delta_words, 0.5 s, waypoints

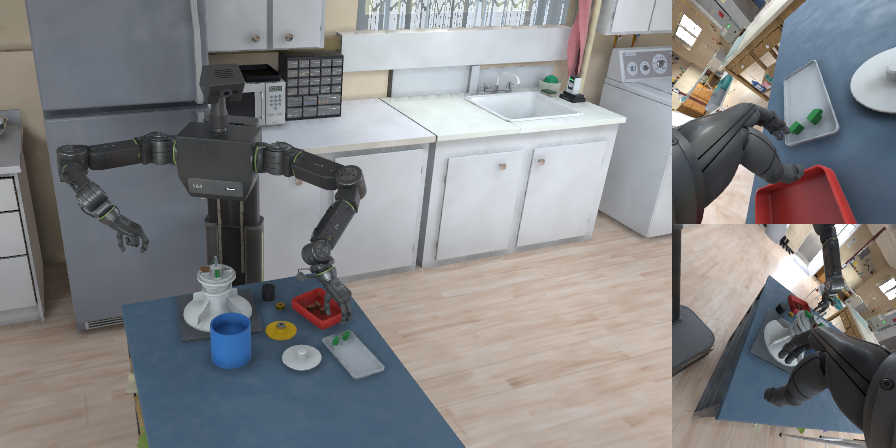R -575 999 1774, 0 100 0, 100 0 5, 44, tips 13 11 105, 20 68 105, 6 68 105, -8 33 56, -18 33 50. L 50 1143 1666, -1 100 1, -79 -1 61, 44, tips 12 -11 104, 20 -68 105, 5 -67 105, -8 -34 55, -18 -33 50. Base. Camera 1202, 2 45 89, 100 -4 0

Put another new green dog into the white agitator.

R right 0 tipaway 0 close 1t500500500i500500500m500500500r500500500l500500500 L right 31 down 19 near 41 tipnear 1 ccw 7 tipright 1 open 1t500499500i500500500m500500500r500500499l500500500
